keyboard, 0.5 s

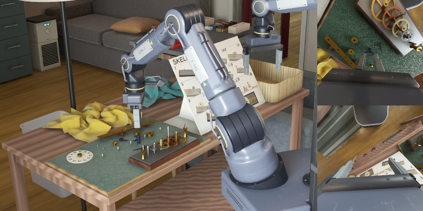R 341 584 1760, 0 100 0, -96 0 -28, 110. L -100 741 1687, 1 100 -1, -7 -1 -100, 22. Base. Camera 1632, -1 37 93, 100 4 0

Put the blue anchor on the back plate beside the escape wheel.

L> f8 w1 e1
